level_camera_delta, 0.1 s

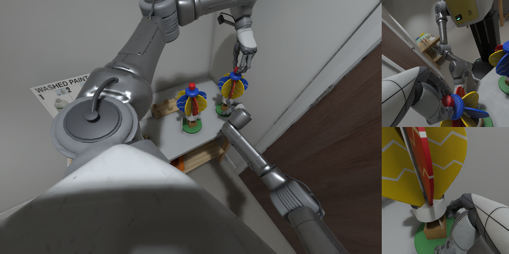R 227 569 548, -36 73 57, 84 -1 54, 70, tips 12 10 134, 26 95 136, 10 97 135, -11 44 70. L 218 319 572, -1 100 0, -35 -1 94, 23, tips 15 -32 134, 26 -70 136, 6 -70 136, -11 -46 60. Base. Head 43 54. Camera 1361, 0 81 59, 100 0 0

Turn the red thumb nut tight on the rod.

R502513500499500499502t500497500i500500500m497498501r500500500 L500501502500456500501t500500500i500499500m500498500r500501500 B500500500
